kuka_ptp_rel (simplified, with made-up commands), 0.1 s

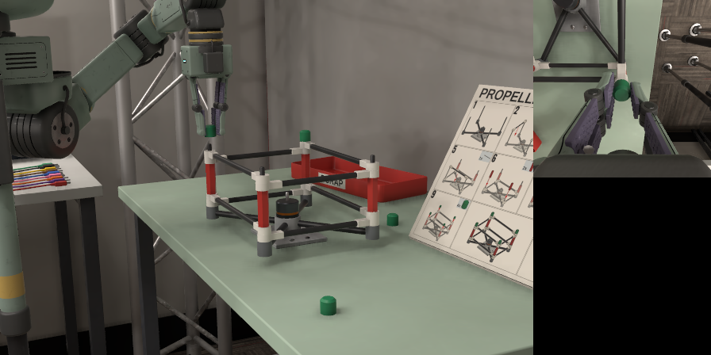R joints -31 114 59 122 -127 -100 1, 475 -210 199, 0 0 -100, -97 22 0, 20. Torso joints 579. Base. Camera -239 -1395 389, 57 80 -21, 81 -58 -3

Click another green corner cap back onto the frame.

PTP_REL {A1 -0.63, A2 -0.58, A3 0.15, A4 0.61, A5 0.43, A6 0.08, A7 0.28}
GRIP(0.0)
